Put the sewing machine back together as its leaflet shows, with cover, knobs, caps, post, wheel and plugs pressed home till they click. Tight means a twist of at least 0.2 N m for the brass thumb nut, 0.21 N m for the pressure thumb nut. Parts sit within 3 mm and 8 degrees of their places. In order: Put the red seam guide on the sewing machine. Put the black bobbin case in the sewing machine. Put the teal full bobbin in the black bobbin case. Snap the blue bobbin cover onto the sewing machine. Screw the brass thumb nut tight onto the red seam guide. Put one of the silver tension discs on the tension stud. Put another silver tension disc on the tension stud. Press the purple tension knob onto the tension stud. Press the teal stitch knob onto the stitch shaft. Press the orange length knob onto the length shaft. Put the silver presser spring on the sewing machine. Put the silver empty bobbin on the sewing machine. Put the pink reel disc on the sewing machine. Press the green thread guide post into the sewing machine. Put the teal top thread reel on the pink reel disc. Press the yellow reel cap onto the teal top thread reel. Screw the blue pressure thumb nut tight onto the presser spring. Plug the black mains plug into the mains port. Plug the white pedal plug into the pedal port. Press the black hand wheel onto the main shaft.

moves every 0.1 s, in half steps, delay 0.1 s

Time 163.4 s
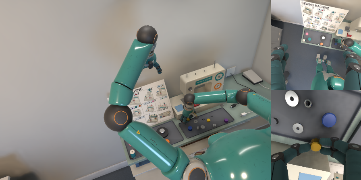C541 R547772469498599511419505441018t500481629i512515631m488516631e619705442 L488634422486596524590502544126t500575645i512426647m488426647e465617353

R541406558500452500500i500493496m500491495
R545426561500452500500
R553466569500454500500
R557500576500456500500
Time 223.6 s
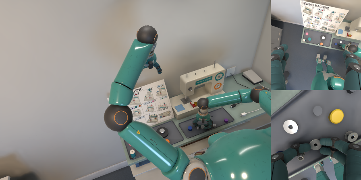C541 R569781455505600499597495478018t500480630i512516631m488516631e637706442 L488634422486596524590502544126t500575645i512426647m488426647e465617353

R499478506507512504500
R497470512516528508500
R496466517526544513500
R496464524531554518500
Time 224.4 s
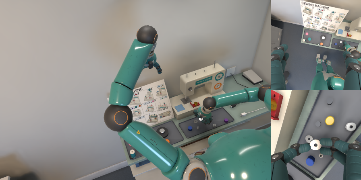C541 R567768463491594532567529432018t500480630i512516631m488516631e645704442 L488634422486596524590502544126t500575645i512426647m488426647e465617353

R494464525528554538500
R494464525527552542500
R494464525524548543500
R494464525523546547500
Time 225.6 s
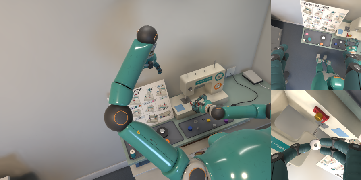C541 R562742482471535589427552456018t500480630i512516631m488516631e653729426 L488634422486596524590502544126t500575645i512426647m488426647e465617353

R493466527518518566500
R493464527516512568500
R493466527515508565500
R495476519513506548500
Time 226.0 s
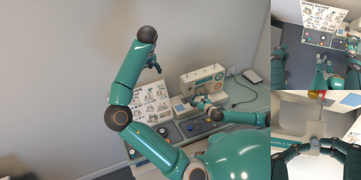C541 R561734488469512594407519467018t500480630i512516630m488515631e652737419 L488634422486596524590502544126t500575645i512426647m488426647e465617353

R497486512509502531500
R499490506506500518500
hold
R500500502501502502500
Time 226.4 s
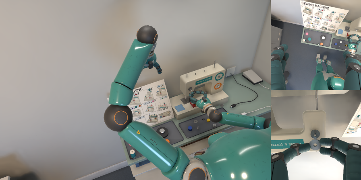C541 R561731490469500595405500469018t500480630i512516630m488515631e650742415 L488634422486596524590502544126t500575645i512426647m488426647e465617353

hold
R500500500500500500500
hold
R500500500
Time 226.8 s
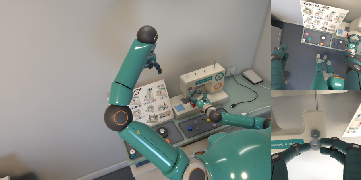C541 R561731490470500595405500470018t500480630i512516630m488515631e649742414 L488634422486596524590502544126t500575645i512426647m488426647e465617353

R498500501
R497502505
R498502510
R498504510
R498504510500502500500
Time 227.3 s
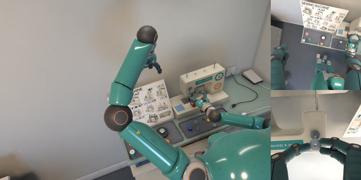C541 R560731491470500595405500470018t500480630i512516630m488515631e649742415 L488634422486596524590502544126t500575645i512426647m488426647e465617353

R496504509
R496502509
R498502510
R498502510
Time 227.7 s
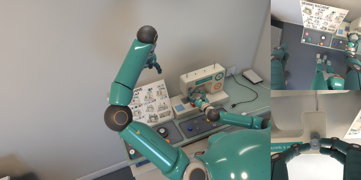C541 R559732494471500596404500471018t500480630i512516630m488515631e647742415 L488634422486596524590502544126t500575645i512426647m488426647e465617353

R498504510500502500500
R498504510
R496502509
R496500509
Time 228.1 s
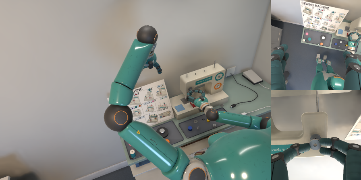C541 R559733496472500596404500472018t500480630i512516630m488515631e646742416 L488634422486596524590502544126t500575645i512426647m488426647e465617353

R497500512
R497500512
R496500509
R496500509
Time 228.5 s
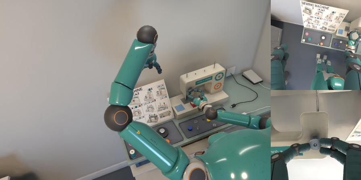C541 R558733498472500596404500472018t500480630i512516630m488515631e644741417 L488634422486596524590502544126t500575645i512426647m488426647e465617353

R498500510
R498500510
R496500509
R496500509
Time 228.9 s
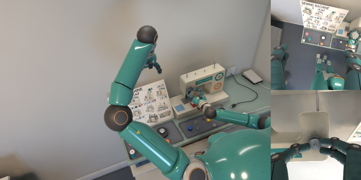C541 R557733500472500596404500472018t500480630i512515630m488515631e643741418 L488634422486596524590502544126t500575645i512426647m488426647e465617353

R498500508t500504498i500498499
R499500504
R500500502
hold
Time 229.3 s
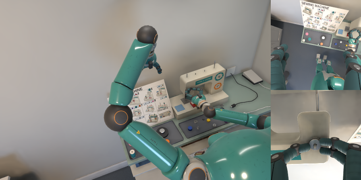C541 R557733501472500596404500472018t500480630i512515630m488515631e643741418 L488634422486596524590502544126t500575645i512426647m488426647e465617353

hold
Rt500502499i500499500m500498499
Rt500500501i500499500m500499500
R500500500t500498500i500502500m500502500
Rt500497500i500503500m500503500
Rt500495500i500505500m500505500
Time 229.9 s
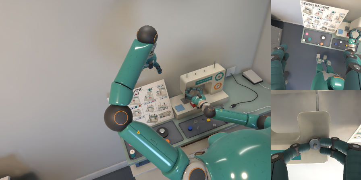C541 R557733501472500596404500472020t500479630i512516630m488516631e643741418 L488634422486596524590502544126t500575645i512426647m488426647e465617353

Rt500494500i500508500m500509500
Rt500496499
hold
Ri500502500
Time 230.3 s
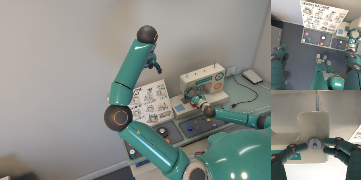C541 R557733501472500596404500472034t500473629i512524631m488525631e643741418 L488634422486596524590502544126t500575645i512426647m488426647e465617353

Rt500501500
Rt500501500
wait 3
R502500492
R504502484498500500500t500499500i500502500m500501500
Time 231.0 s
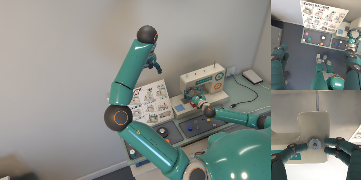C541 R557733501472500596404500472034t500474629i512525631m488525631e643741418 L488634422486596524590502544126t500575645i512426647m488426647e465617353

R506510475489500495500
R506518468478500490500i500501500e516494504
R506528467465500485500e511486513
R502536466455498481500
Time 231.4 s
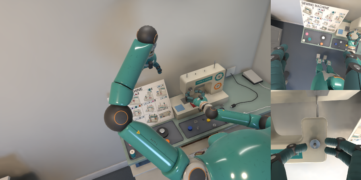C541 R558736495472512595404501471036t500473629i512526631m488526631e645741418 L488634422486596524590502544126t500575645i512426647m488426647e465617353

R502540466451498480500
R502540467450498479500
R500542467450496479500
R500540467450496479500
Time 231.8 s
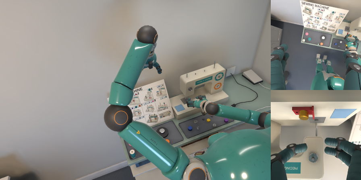C541 R559747487475553581406506468036t500473629i512526631m488526631e643736423 L488634422486596524590502544126t500575645i512426647m488426647e465617353

R502542467450496479500
R501540469451496482500
R499542469451496482500
R499542469449494481500
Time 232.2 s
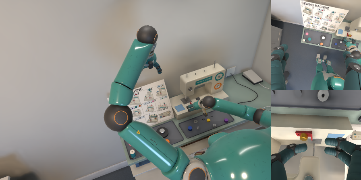C541 R559757479483582555408507462036t500473629i512526631m488526631e637733427 L488634422486596524590502544126t500575645i512426647m488426647e465617353

R501542469449494481500
R501544469449494481500
R501544469451494484500
R501540471454494485500
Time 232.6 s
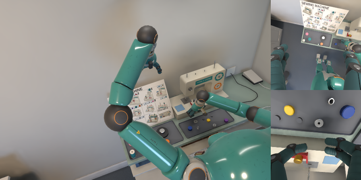C541 R560765473493597525410504457036t500473629i512526631m488526631e631731429 L488634422486596524590502544126t500575645i512426647m488426647e465617353

R499530477464496489500
R500520485475498492500
R501510494486498497500
R502504499496500499500
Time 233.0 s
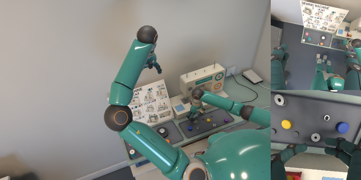C541 R560771468500600500412500453036t500473629i512526631m488526631e623728430 L488634422486596524590502544126t500575645i512426647m488426647e465617353

hold
hold
R500514500
R500530502
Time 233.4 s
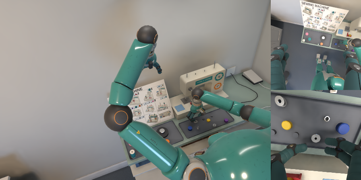C541 R560772468500600500411500454036t500473629i512526631m488526631e623729430 L488634422486596524590502544126t500575645i512426647m488426647e465617353

R500540502
R500540502
R498534500
R500524500
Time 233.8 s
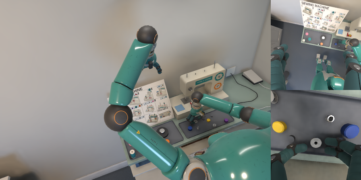C541 R560780468500600500411500454036t500473629i512526631m488526631e623730429 L488634422486596524590502544126t500575645i512426647m488426647e465617353

R500512500
hold
hold
Rt500505500i500496500m500496500
Ri500495500m500495500
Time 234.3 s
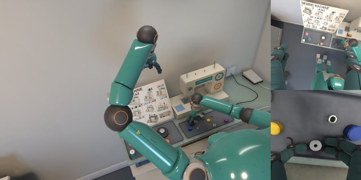C541 R560782468500600500411500454034t500474629i512526631m488525631e623731428 L488634422486596524590502544126t500575645i512426647m488426647e465617353

Ri500495500m500495500
Rt500502500i500495500m500495500
Rt500502500i500495500m500495500
Rt500502500i500495500m500495500
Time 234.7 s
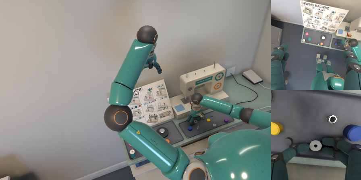C541 R560782468500600500411500454025t500478629i512520631m488520631e623731428 L488634422486596524590502544126t500575645i512426647m488426647e465617353

Rt500503500i500495500m500495500
Rt500504500i500495500m500495500
Rt500499500i500495500m500500499
R500502500t500501499i500499499m500498499
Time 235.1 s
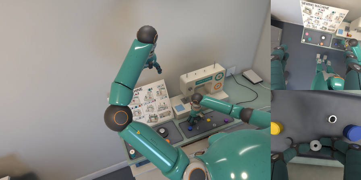C541 R560782468500600500411500454020t500479630i512516631m488517631e623731428 L488634422486596524590502544126t500575645i512426647m488426647e465617353

R500504500t500503498i500498498m500497498
Ri500499498m500498499
Rt500502499
hold
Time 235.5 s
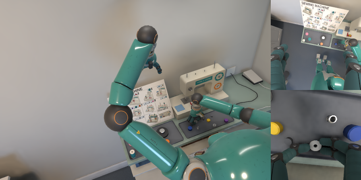C541 R560782468500600500411500454020t500479629i512516630m488516630e623731428 L488634422486596524590502544126t500575645i512426647m488426647e465617353

Rt500503499i500498499
Rm500497499
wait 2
R500496500
R500492500
R501484502506500501500
R500474506512500503500
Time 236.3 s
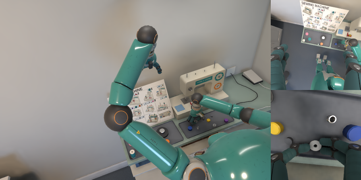C541 R560781468500600500411500454019t500479629i512515630m488516631e623731428 L488634422486596524590502544126t500575645i512426647m488426647e465617353

R501460513527502509500
R502448517540506514500
R503444519549506518500
R502442523551506519500
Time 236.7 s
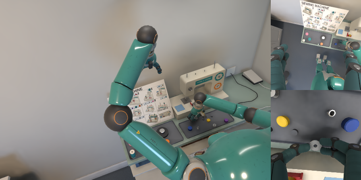C541 R560771472492597524410504457019t500479629i512515630m488516631e632733427 L488634422486596524590502544126t500575645i512426647m488426647e465617353

R501444523551506519500
R501444523551504519500
R502446523550504521500
R502444525552504521500
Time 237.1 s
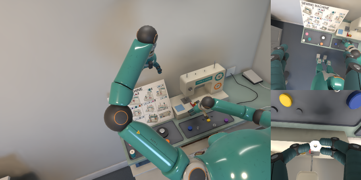C541 R560760477483582555408506461019t500479629i512515630m488516631e639734425 L488634422486596524590502544126t500575645i512426647m488426647e465617353

R502444525552504521500
R502444525552504521500
R502446525552504523500
R501444527552502523500
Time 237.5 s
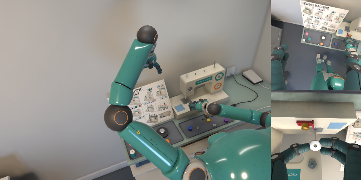C541 R560747483474552582406505466019t500479629i512515630m488516631e647737421 L488634422486596524590502544126t500575645i512426647m488426647e465617353

R501446527552502521500
R502452525549502520500
R500464516537500515500
R500474510524500510500
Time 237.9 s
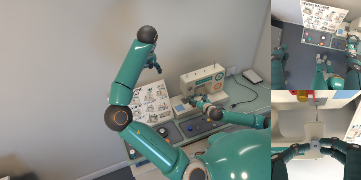C541 R561735489470513594405501469019t500479629i512515630m488516631e650741416 L488634422486596524590502544126t500575645i512426647m488426647e465617353

R500486506513502505500
R501494504507502504500
hold
hold
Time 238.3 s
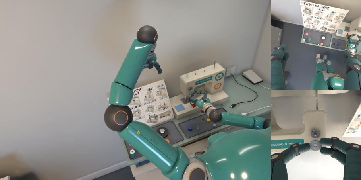C541 R561731490470500595405500470019t500479629i512515630m488516631e649742414 L488634422486596524590502544126t500575645i512426647m488426647e465617353

hold
R500500502
R499502506
R498502508
R496504509500502500500
